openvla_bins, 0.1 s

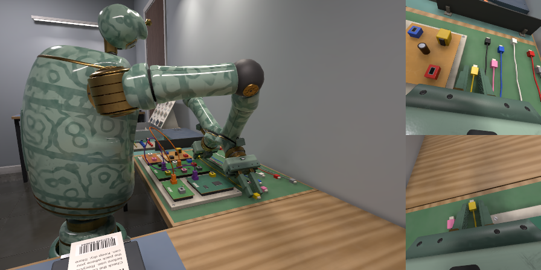R 155 172 705, 32 74 -59, -91 8 -40, 24. L -20 97 1080, -34 46 82, 90 -8 42, 22. Base. Camera 1121, 1 -98 -20

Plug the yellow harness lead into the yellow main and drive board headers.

128 128 128 128 128 128 0 128 128 128 128 128 128 0 128 128 128
